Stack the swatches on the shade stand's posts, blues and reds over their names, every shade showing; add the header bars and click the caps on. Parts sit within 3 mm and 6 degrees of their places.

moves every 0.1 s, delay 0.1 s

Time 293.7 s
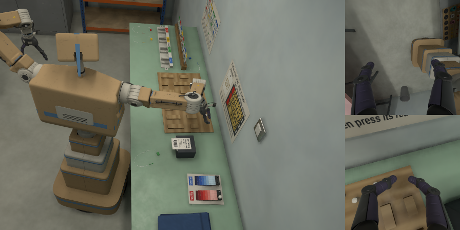C552 R617863525551585486477498403025t500479646i500521647e571782488 L338825588500600500599500484126t500575646i500426647e310740543

R498499510500498500500
R498498511501497500500
R498498509
R500497506e500510504
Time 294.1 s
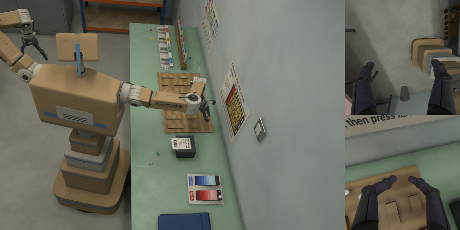C552 R617863530552585489481499402025t500479646i500521647e571787489 L338825588500600500599500484126t500575646i500426647e310740543

R499497512500498500500e498466522 Le500499502
R496499519500496500500e496454531
R490501533500492501500e494456542
R485504544500490502500e493468547
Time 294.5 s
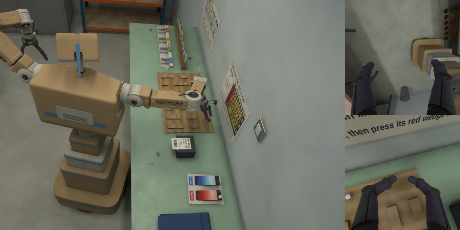C552 R619861530553584488479499402025t500479646i500521647e571783490 L338825588500600500599500484126t500575646i500426647e310740543

R484506544500490503500
R491501540500491502500
R495498545501491501500
R494501550501490501500
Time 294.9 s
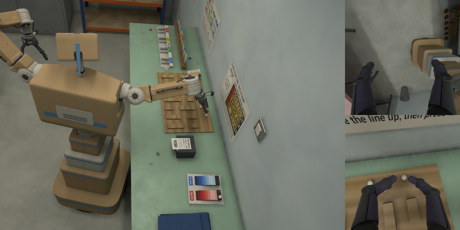C552 R616863550552585495493498400025t500479646i500521647e568773508 L338825588500600500599500484126t500575646i500426647e310740543

R494505548501490502500
R495511538501492502500
R496516526502493501500
R498514513502495500500
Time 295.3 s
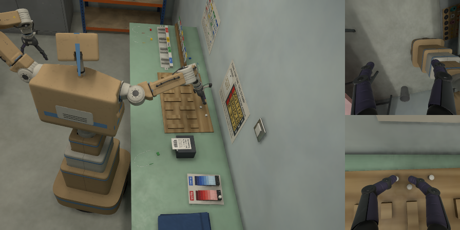C552 R614868569550586502506499400025t500479646i500521647e563773526 L338825589500600500599500484126t500575646i500426647e310740542

R500511504501497500500
hold
hold
hold
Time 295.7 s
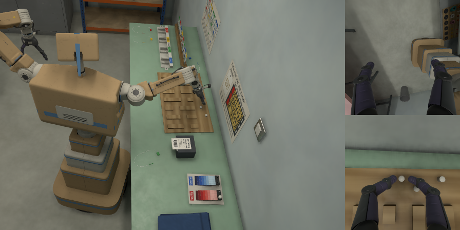C552 R614872572550587505509500400025t500479646i500521647e562777529 L338825588500600500599500484126t500575646i500426647e310740542

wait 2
R499499499
R500499499
hold
R500498498
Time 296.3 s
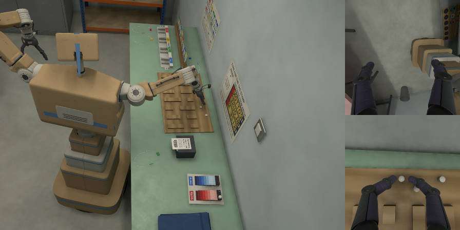C552 R614872572550587505509500400025t500479646i500521647e562777529 L338825588500600500599500484126t500575646i500426647e310740542

hold
hold
hold
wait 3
R498507501e493501511
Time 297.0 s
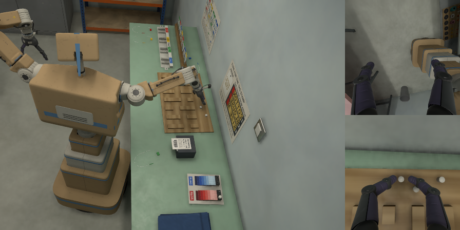C552 R614872572550587505509500400025t500479646i500521647e562777529 L338825588500600500599500484126t500575646i500426647e310740542

R498514502e481496526
R499510502e477494530
R499502499e480493523
Re488496513
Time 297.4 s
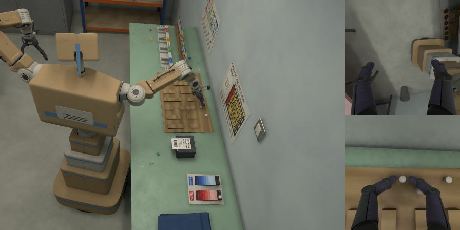C552 R614877573550586504509500400025t500479646i500521647e557775537 L338825589500600500599500484126t500575646i500426647e310740542

hold
R500498499
hold
hold
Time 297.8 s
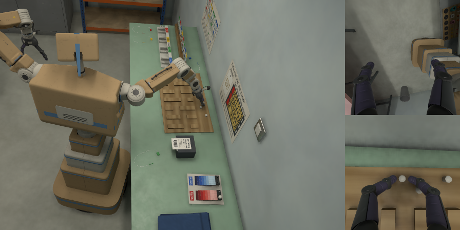C552 R614877572550587505509500400025t500479646i500521647e554774540 L338825588500600500599500484126t500575646i500426647e310741542

hold
R500490499
R500481499e504489491
R499471499e508484484
R499468498
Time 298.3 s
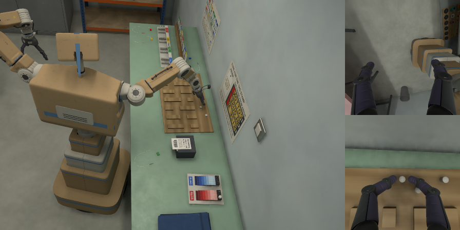C552 R614873572550586505510500400025t500479646i500521647e555771539 L338825588500600500599500484126t500575646i500426647e310741542

R499486499
R500509500499499500500
R500517500
R500513499
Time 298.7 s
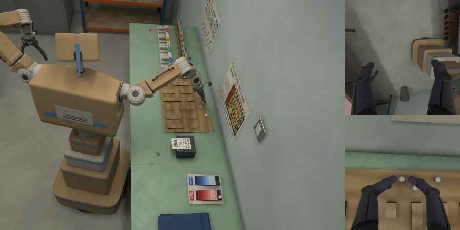C552 R614868572550587505510500401025t500479646i500521647e556769536 L338825588500600500599500484126t500575646i500426647e310740542

R500506499
R499500499501500500500
hold
hold
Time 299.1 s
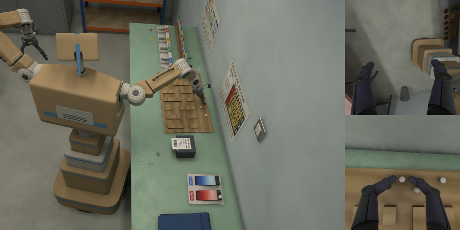C552 R614872572550587505510500401025t500479646i500521647e556771537 L338825588500600500599500484126t500575646i500426647e310740542

hold
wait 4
R499506499
R499513499
R500511499
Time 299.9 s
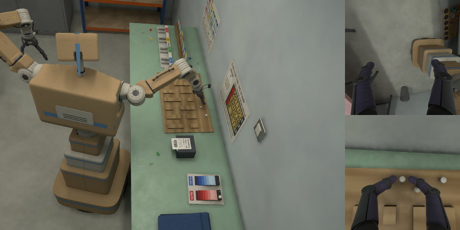C552 R614873572550587505510500401025t500479646i500521647e556772537 L338825588500600500599500484126t500575646i500426647e310740542

R500504499e495504507
hold
R499498498
hold
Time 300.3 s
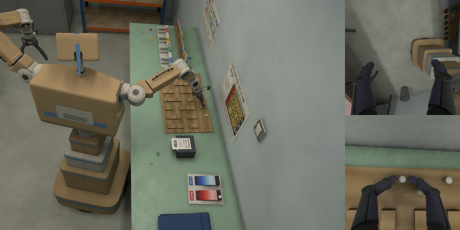C552 R614877572550587505510500401025t500479646i500521647e555774539 L338825588500600500599500484126t500575646i500426647e310741542

hold
R500491499e502498498
R499483499e504492493
R498475497e503485491
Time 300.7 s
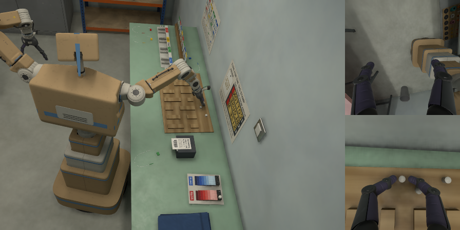C552 R614875572550587505510500401025t500479646i500521647e556774538 L338825588500600500599500484126t500575646i500426647e310740542

R497471492500501500500
R492477480
R487488471
R489504474
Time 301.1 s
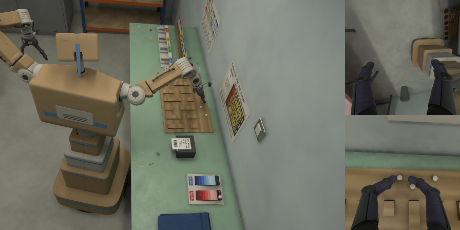C552 R613865569550587505510500400025t500479646i500521647e557764531 L338825588500600500599500483126t500575646i500426647e310741542

R493516483
R497518492
R498513497
R499505498
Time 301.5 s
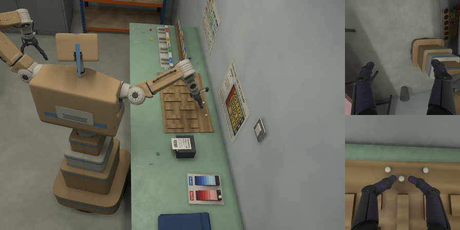C552 R609870561550587505510500400025t500479646i500521647e559765528 L338825588500600500599500484126t500575646i500426647e310741542

hold
hold
hold
hold
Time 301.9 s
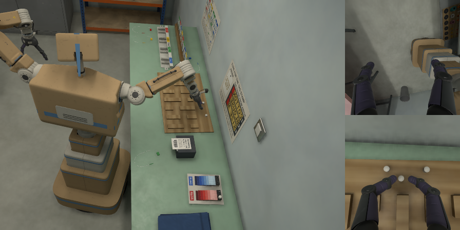C552 R609872561550587505510500400025t500479646i500521647e559766528 L338825588500600500599500484126t500575646i500426647e310741542

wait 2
R500501500
R500503502
R500507502
R500510501
